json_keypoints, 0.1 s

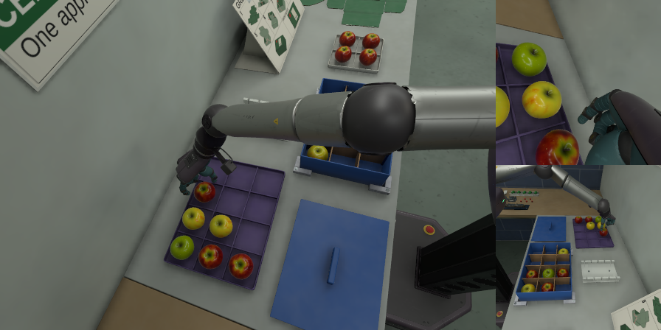R 774 141 82, 1 1 -100, 70 71 2, 46, tips 15 5 125, 15 88 126, 6 44 74, -10 40 66, -21 39 60. Base. Camera 451 376 770, 27 -42 -87, -94 -33 -13
{"arm": {"points": [772.6, 140.0, 201.6, 751.0, 117.4, 81.1, 797.5, 164.7, 82.2], "thumb": [14.9, 4.6, 124.7], "index": [14.9, 88.3, 125.8], "middle": [6.1, 43.7, 74.2], "ring": [-9.9, 40.4, 65.7], "little": [-21.4, 38.9, 59.8]}, "base": [0.0, 0.0, 0.000]}

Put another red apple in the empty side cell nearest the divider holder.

{"arm": {"points": [772.5, 138.2, 183.6, 751.9, 116.7, 63.1, 796.4, 162.0, 64.1], "thumb": [14.9, 7.6, 124.7], "index": [14.9, 85.3, 125.8], "middle": [6.1, 43.7, 73.6], "ring": [-9.9, 40.1, 65.9], "little": [-21.4, 38.8, 59.6]}}
